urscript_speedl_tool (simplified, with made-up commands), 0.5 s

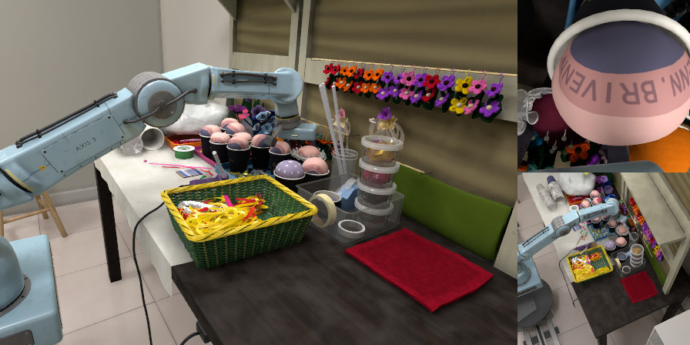R 104 275 907, 18 96 22, -92 9 38, 59. Camera 335, 2 35 94, 100 -5 0

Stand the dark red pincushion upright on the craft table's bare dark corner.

speedl(in_tool([-0.010, -0.002, -0.040, 0.00, 0.00, 0.00]), a=5)
rq_move(59)
